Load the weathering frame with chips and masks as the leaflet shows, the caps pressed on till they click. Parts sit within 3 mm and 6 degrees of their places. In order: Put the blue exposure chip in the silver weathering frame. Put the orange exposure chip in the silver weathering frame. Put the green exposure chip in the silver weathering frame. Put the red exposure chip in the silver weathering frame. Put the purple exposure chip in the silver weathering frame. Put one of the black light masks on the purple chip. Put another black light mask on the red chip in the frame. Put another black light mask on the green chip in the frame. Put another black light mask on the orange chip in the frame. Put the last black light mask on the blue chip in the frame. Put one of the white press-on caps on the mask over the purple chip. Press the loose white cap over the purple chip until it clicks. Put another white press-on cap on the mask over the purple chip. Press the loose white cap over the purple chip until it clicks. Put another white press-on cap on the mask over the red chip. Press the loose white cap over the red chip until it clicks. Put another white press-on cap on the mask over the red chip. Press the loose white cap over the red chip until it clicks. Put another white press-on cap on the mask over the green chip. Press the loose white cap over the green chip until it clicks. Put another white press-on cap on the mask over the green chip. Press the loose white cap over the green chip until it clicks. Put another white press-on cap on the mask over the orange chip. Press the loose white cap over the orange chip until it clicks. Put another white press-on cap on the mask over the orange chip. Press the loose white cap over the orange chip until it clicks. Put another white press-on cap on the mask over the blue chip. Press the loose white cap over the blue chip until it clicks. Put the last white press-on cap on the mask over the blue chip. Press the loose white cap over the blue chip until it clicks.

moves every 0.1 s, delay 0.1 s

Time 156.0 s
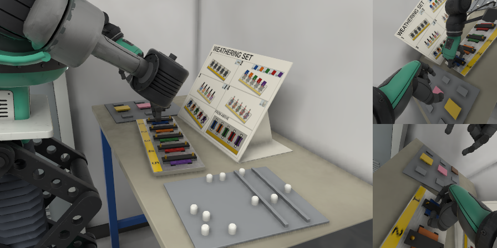C521 R473597517500600500474500596015t517525606i517568608m507543574r490541564l478540558e488536412 L452564544500600500400500510035t515488624i515419626m507457574r490460566l479461560e348497529

R500488500r500499501l501499501e505493499
R500480500r500499501e510486499
R500475500501500500500e513481499
R500477500
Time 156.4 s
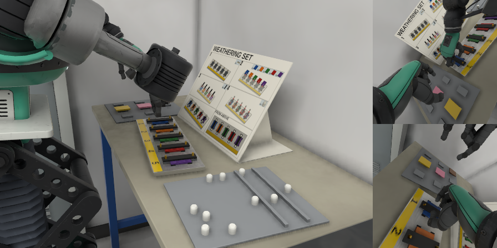C521 R473590517500600500474500597015t517525606i517568608m507543574r490540566l479539559e491531412 L452564544500600500400500510035t515488624i515419626m507457574r490460566l479461560e349496529

R500482500
R499489500
R500493500
hold
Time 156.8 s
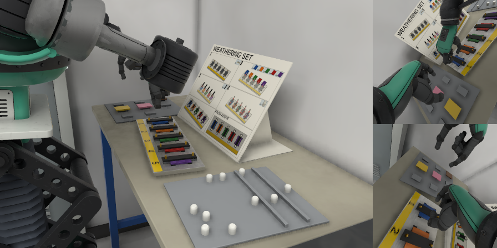C521 R473585517500600501474500597015t517525606i517568608m507543574r490540566l479539559e493529411 L452564544500600500400500510035t515488624i515419626m507457574r490460566l479461560e349496529

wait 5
Ri500501500
Rt501496506i499506507
Rt501485515i497518515
Rt501473517i498530515
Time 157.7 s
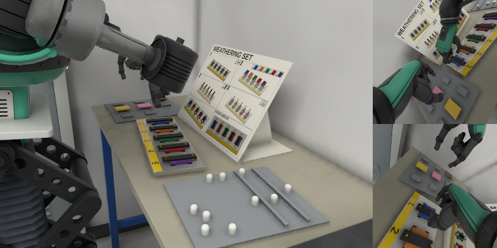C521 R473585517500600500474500597025t518520614i515577617m507543574r490540566l479539559e493529411 L452564544500600500400500510035t515488624i515419626m507457574r490460566l479461560e349496529

Rt501470510i500528507
Rt499479502
Rt497490499i501506499
Rt497495499
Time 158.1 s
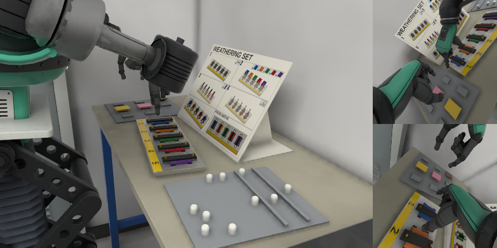C521 R473585517500600500474500596069t516490623i515605624m507543574r490540566l479539559e493529411 L452564544500600500400500510035t515488624i515419626m507457574r490460566l479461560e349496529

hold
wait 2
R505495488t500505501i500495501
R510492476500501500500t500511501i500489501
R517493462500503500500t500511501i500488500
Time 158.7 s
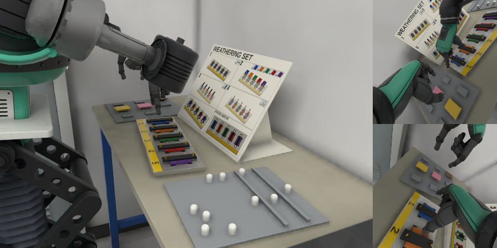C521 R475584515500600500474500597065t515491624i516599626m507543574r490540566l479539559e496529407 L452564544500600500400500510035t515488624i515419626m507457574r490460566l479461560e349496529

R520497453500504500500t500513500e523500454
R523500448499505500500t500513500i500492499e522499448
R523500447499505501500t500512500i500488500e517499447
R522501447499506501500t500512500i500486500e512499446
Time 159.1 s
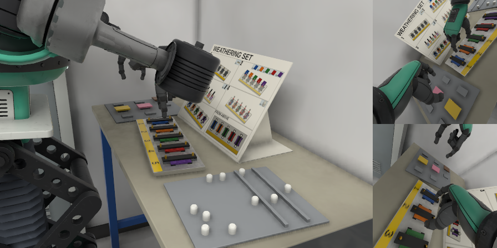C521 R483583496500600501480499598042t515507624i516586625m507543574r490540566l479539559e505529387 L452564543500600500400500510035t515488624i515419626m507457574r490460566l479461560e349497529

R522500447499506500500t500511500i500489500e508496446
R522500447499505500500t500502500i500498500e505495447
R523500448499505500500t500506499i500494499m500500497r500500498l500500498e501493447
R523501448499505501500t500501500i500498500m500501500r500501500l500500501e498492447
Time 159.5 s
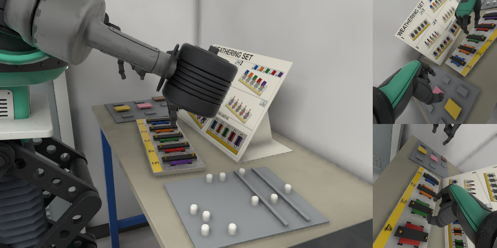C521 R492582475500600501487499599027t515517624i516575625m507543574r490540566l479539559e507527365 L452564544500600500400500510035t515488624i515419626m507457574r490460566l479461560e349496529

R523500448499506500500t500503500m500500501r500500501l500500501e494489448
R522501447499506500500t500502500i500498500m500500501r500500501l500500501e491488448
R522499447500505500500t500501500i499500500m500500501e487485450
R522500447499505501500t500503500i500498500m499500500
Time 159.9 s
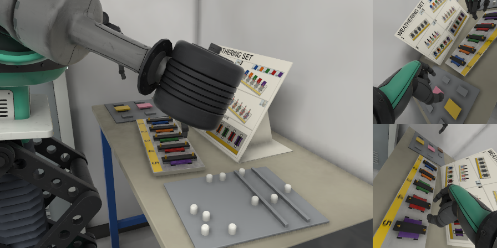C521 R501583454500600500496500600022t515521624i516571625m507543574r490540566l479539560e504522344 L452564544500600500400500510035t515488624i515419626m507457574r490460566l479461560e349496529

R522500448499506501500t500500501i500501500
R522501448499506500500
R522502450500505500500t500499500
R518510458500503500500
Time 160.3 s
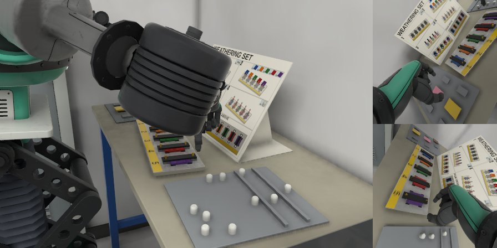C521 R509583436500600500503500600022t515521625i516572625m506543574r490540566l479539560e498517330 L452564544500600500400500510035t515488624i515419626m507457574r490460566l479461560e349496529

R514518468499502500500m501500500
R507519482
R503515493
R500509499
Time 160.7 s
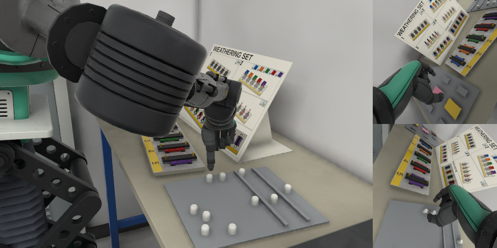C521 R515588422500600500506500600022t515521624i515572625m506543574r490540566l479539560e492514322 L452564543500600500400500510035t515488624i515419626m507457574r490460566l479461560e349496529

R500505500
R500502500
hold
hold
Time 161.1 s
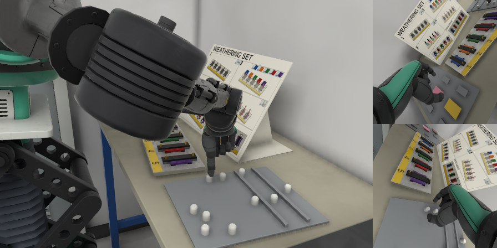C521 R515591422500600500506500600022t515521624i515572625m507543574r490540566l479539560e492515322 L452564544500600500400500510035t515488624i515419626m507457574r490460566l479461560e349496529

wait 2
R498507500t500505500i500497500
R496514500
R496516500t500505500i500497500
R498512500501500500500t500504500i500497500
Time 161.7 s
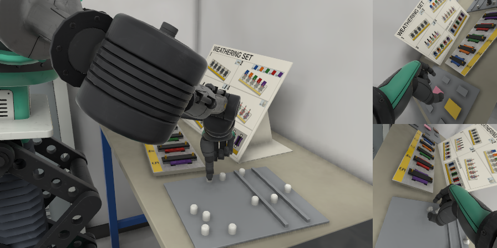C521 R514595422500600499506501600017t515525624i516570625m507543574r490540566l479539560e492516323 L452564544500600500400500510035t515488624i515419626m507457574r490460566l479461560e349496529

R499507500t500504500i500497500
Rt500504500i500497500
Rt500504500i500497500
Rt500504500i500497500
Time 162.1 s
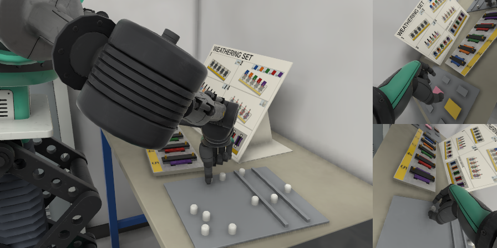C521 R514597422500600500506500600010t515530624i516566625m507543574r490540566l479539560e492518323 L452564544500600500400500510035t515488624i515419626m507457574r490460566l479461560e349496529

Rt500504500i500497500
Rt500504500i500497500
Rt500504500i500497500
Rt500504500i500497500
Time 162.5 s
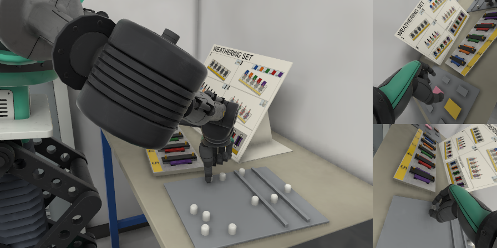C521 R514597422500600500506500600004t516534624i516563625m507543574r490540566l479539560e492518323 L452564544500600500400500510035t515488624i515419626m507457574r490460566l479461560e349496529

Ri500496500
Rt500502499i500498499
Rt500507497i501494498m500500498r500500498l500500498
R501493500t500510496i501491497m500500497r500500497l501500497
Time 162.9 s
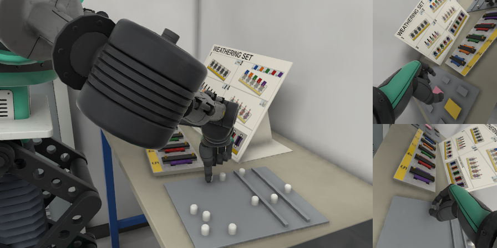C521 R514597422500600500506500600002t516536624i516562625m507543574r490540566l478539559e492518323 L452564544500600500400500510035t515488624i515419626m507457574r490460566l479461560e349496529

R500482500m500500497r500500497
R495470504m500500497r500500497l501501497
R485465510t501508498m500500497r500500497e502488498
R475471518t501504499i501495499m500500497r500500497l500500498
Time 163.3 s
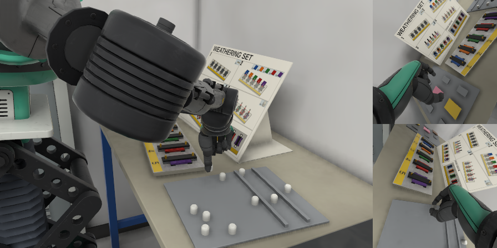C521 R512587424500600500506500600000t515537624i515561625m507544570r490540562l479540555e492514322 L452564543500600500400500510035t515488624i515419626m507457574r490460566l479461560e349496529

R466484525t501503499i501496499m500500497r500500497l500500498
R460495529m500500497r500501498
R458499530i500496499l500501499
R461503527t500504499r499502500
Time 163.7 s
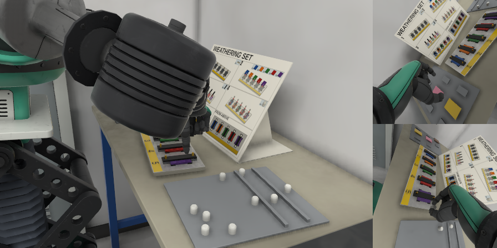C521 R497583434500600500506500600001t516536624i516561625m507544566r491541559l479540553e496518327 L452564544500600500400500510035t515488624i515419626m507457574r490460566l479461560e349496529

R467508523i500497499m499500500
R477511516
R489511508
R497510502
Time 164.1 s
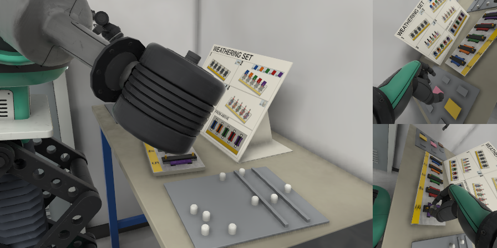C521 R487586441500600500506500600001t516536624i515562625m506544566r490542559l478541553e497524333 L452564544500600500400500510035t515488624i515419626m507457574r490460566l479461560e349496529

R499506500
R499503500
hold
hold
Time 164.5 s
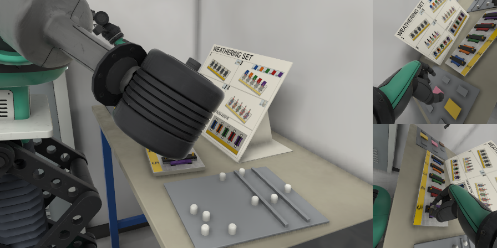C521 R487588441500600500506500600001t516536624i515562625m506544566r490542559l478541553e497526334 L452564543500600500400500510035t515488624i515419626m507457574r490460566l479461560e349496529

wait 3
R500500499
R499502499
R498504500
R499505500
R500504500
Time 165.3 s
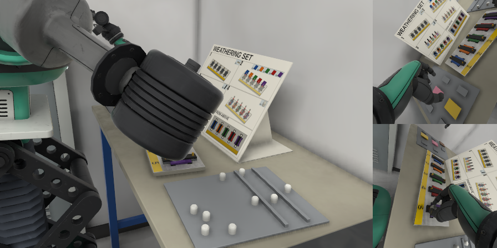C521 R486589441500600500506500600001t516536624i515562625m506544566r490542559l478541553e497526334 L452564544500600500400500510035t515488624i515419626m507457574r490460566l479461560e349496529

R501503500
R500503500
R500503500
R500503500
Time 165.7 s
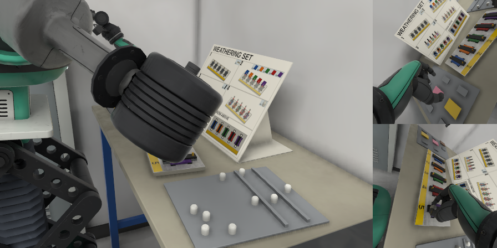C521 R486591441500600500506500600001t516536624i515562625m506544566r490542559l478541553e497527334 L452564544500600500400500510035t515488624i515419626m507457574r490460566l479461560e349496529

R500504500
R500504500
hold
R500499500i501495499m500500501l500500501
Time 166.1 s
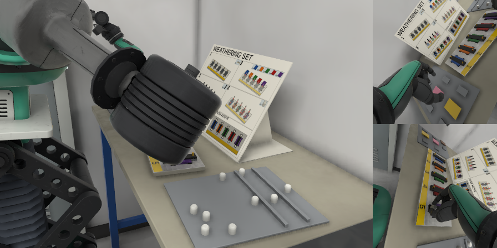C521 R486592441500600500506500600001t516536624i515561625m506544566r490542559l478541553e497527334 L452564543500600500400500510035t515488624i515419626m507457574r490460566l479461560e349496529

hold
Rt499504499
Ri500496499l501500500
Rm500501499
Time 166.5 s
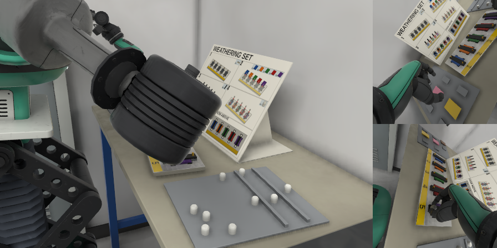C521 R486592441500600500506500600001t515536624i516561625m506544567r490542559l478541554e497527334 L452564544500600500400500510035t515488624i515419626m507457574r490460566l479461560e349496529

hold
Rt500503499i500498499
Rt500501500i501500500m500499501l499500500
Rt500499500i500501500
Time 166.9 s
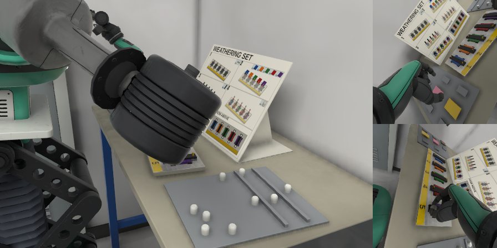C521 R486592441500600500506500600002t515536624i516561625m506545566r490542559l479541554e497527334 L452564544500600500400500510035t515488624i515419626m507457574r490460566l479461560e349496529

R501499500t500498500i500502500
Rt500498500i500502500l501500500
R500499500i500502500l501500500
R499496499499500500500t500499500i500501500
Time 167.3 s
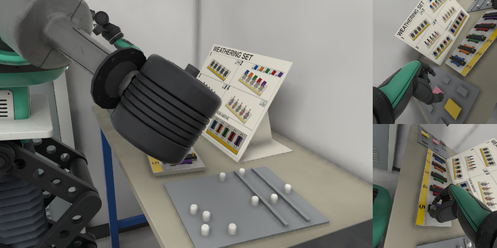C521 R486592441500600500506500600005t515534624i516563625m506543567r490542559l478541554e497527334 L452564544500600500400500510035t515488624i515419626m507457574r490460566l479461560e349496529

R500490499t500497500i499499500m500500502r500500502l501499502
R501487497i499499500m500500505l501498503
R502490492t500497500i499500500m500500505l500499504
R502495489m500500505r500500502l500499504
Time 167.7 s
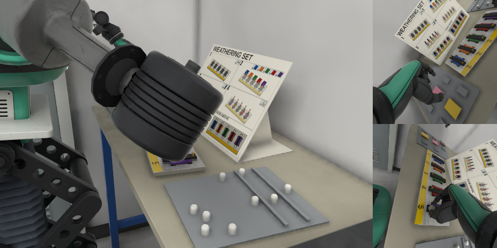C521 R486589441500600500506500600007t515532624i515564625m506543569r490542561l479540556e497526334 L452564544500600500400500510035t515488624i515419626m507457574r490460566l479461560e349496529

R502500492m500500502r500500502l500500502
R501504496m500501502r500500502l501500501
R501508498r500500502l501500501
R501508498
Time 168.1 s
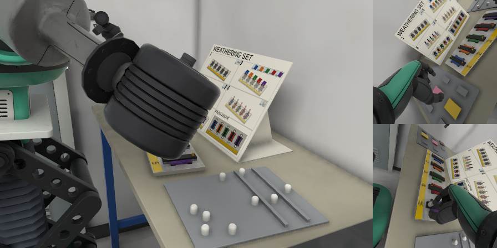C521 R487588438500600500506500600009t515530624i515564625m506543574r490542564l479539559e496524331 L452564543500600500400500510035t515488624i515419626m507457574r490460566l479461560e349496529

Rr500499501
Ri500501501
Rr500499501
hold
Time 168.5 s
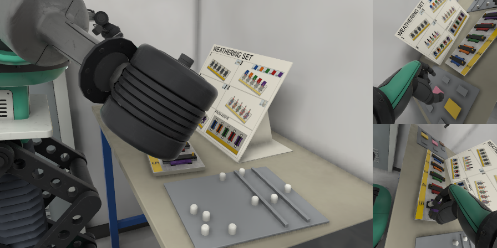C521 R487589438500600501506499600009t515530624i515563625m506544574r490541565l479539560e495524330 L452564544500600500400500510035t515488624i515419626m507457574r490460566l479461560e349496529

R501505498t500497500i499504501r500499501
R504496497t500491500i499511501
R509486495i499513501
R523482491i500510500
R536485485i500502499
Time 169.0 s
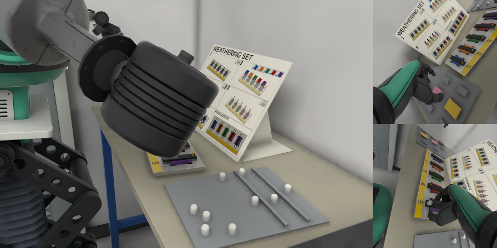C521 R490585436500600500506500600022t515522624i515574626m506544574r490540566l479539560e495521328 L452564544500600500400500510035t515488624i515419626m507457574r490460566l479461560e349496529

R546492482i500498499
R548496481
R549500481
R547503482
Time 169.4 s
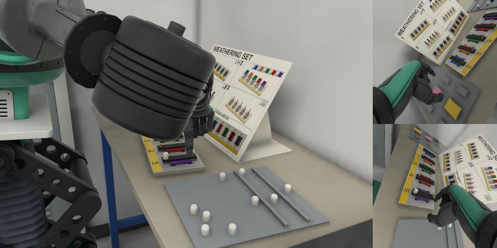C521 R508583429500600500506500600023t515521624i515574625m506544574r490540566l479539560e494515324 L452564543500600500400500510035t515488624i515419626m507457574r490460566l479461560e348496529

R538511485
R526519490
R513520495
R505515498
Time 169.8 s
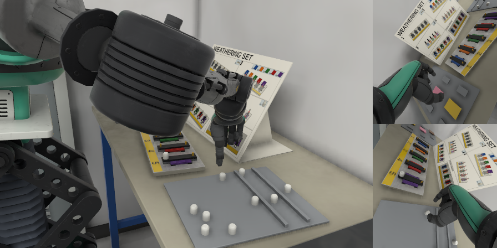C521 R522588424500600499506501600023t515521624i515574625m506544574r490540566l479539560e494516325 L452564544500600500400500510035t515488624i515419626m507457574r490460566l479461560e348496529

R501508499
R500504500
R499502500
hold
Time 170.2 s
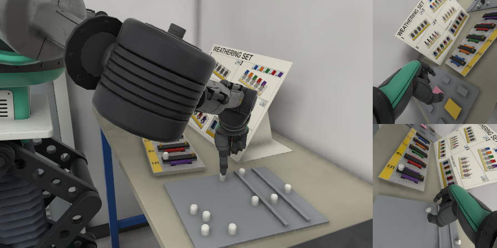C521 R523591424500600499506501600023t515521624i515574625m506544574r490540566l479539560e495517326 L452564544500600500400500510035t515488624i515419626m507457574r490460566l479461560e349496529

hold
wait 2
R500507500501500500500t500504500i500496500
R500513500e502502503
R499515500t500504500i500496500
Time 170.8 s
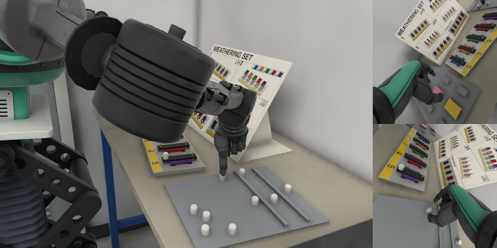C521 R522593424500600500506500600020t515523624i515572625m506544574r490540566l479539560e495518326 L452564544500600500400500510035t515488624i515419626m507457574r490460566l479461560e349496529

R500511500t500504500i500496500
R500506500i500496500
Rt500504500i500496500
Rt500504500i500496500
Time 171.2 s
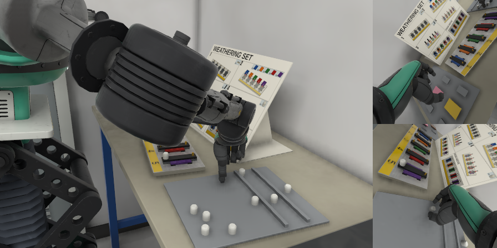C521 R522597424500600500506500600013t515527624i515567625m506544574r490540566l479539560e495519327 L452564544500600500400500510035t515488624i515419626m507457574r490460566l479461560e348497529

Rt500504500i500496500
Rt500504500i500496500
Rt500504500i500496500
Rt500504500i500495500
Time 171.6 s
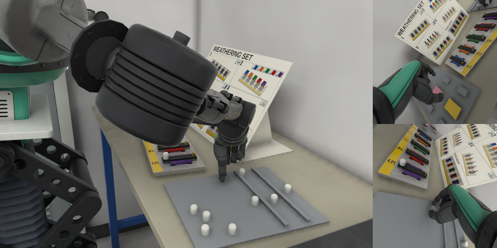C521 R522597424500600500506500600006t515532624i515562625m506544574r490540566l479539560e495519327 L452564544500600500400500510035t515488624i515419626m507457574r490460566l479461560e348497529

Rt500504500i501495500
Rt500501500i500498500
Rt501505498i501495498m500500499r500500499l500500499
Rt501510496i501491496m500500497r500500497l500500497
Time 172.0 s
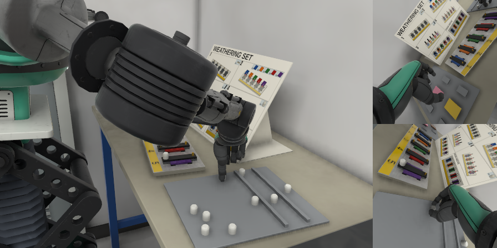C521 R522597424500600500506500600004t515533625i516560626m506544574r490540566l479539560e495519327 L452564544500600500400500510035t515488624i515419626m507457574r490460566l479461560e348497529

R500492500500501500500l501500497
R500478500500502500500t501511497i502490497m500500497r500500497
R495467507500504500500m500500497r500500497l501501497
R485465519500506500500m500500497
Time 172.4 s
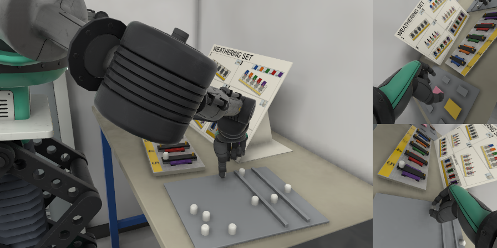C521 R522594424500600500507500600002t515535624i516559625m506544571r490540563l479539557e495517326 L452564544500600500400500510035t515488624i515419626m507457574r490460566l479461560e348497529

R475473531500508500500m500500497r500500497l500500498
R469486540500508500500m500500497r500501497l500500498
R468499542500507500500m500500497l500500498
R471507538500507500500
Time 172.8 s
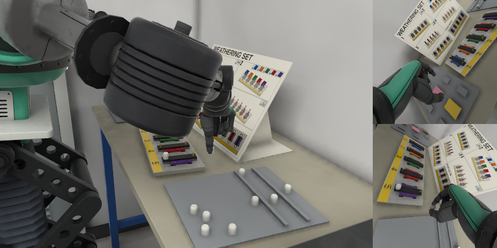C521 R514583435500600500517500599002t515535624i516559625m507544567r490540559l479540554e497518329 L452564543500600500400500510035t515488624i515419626m507457574r490460566l479461560e348497529

R479510527500505500500m500500497r500501498l500501498
R488512514e503510513
R495511505e501503505
R499507501m500501499r500501499l500501499
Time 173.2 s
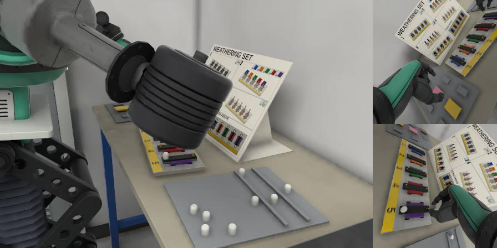C521 R504587446500600500523500597002t515535624i516559625m507544564r490542557l478541551e500525339 L452564544500600500400500510035t515488624i515419626m507457574r490460566l479461560e349496529

R500503500
hold
hold
hold
hold
